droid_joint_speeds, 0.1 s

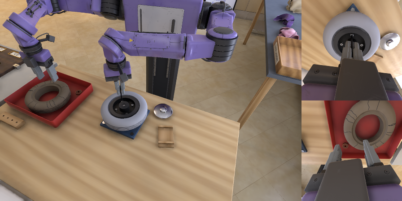R joints 126 86 59 112 -49 -114 62, 430 -420 171, 0 0 -100, 0 -100 0, 56. L joints 95 3 88 88 -51 -107 -37, 420 -101 152, 0 0 -100, -42 91 0, 8. Torso joints 711. Base. Camera 888 120 637, -67 -13 -73, -21 98 2

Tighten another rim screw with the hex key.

[-0.02, 0.00, -0.01, 0.00, -0.04, 0.05, -0.03, 0.40, 0.28, -0.01, -0.30, 0.06, 0.12, 0.41, 2.02, 1.00, 0.013, 0.000, 0.000, 0.00]
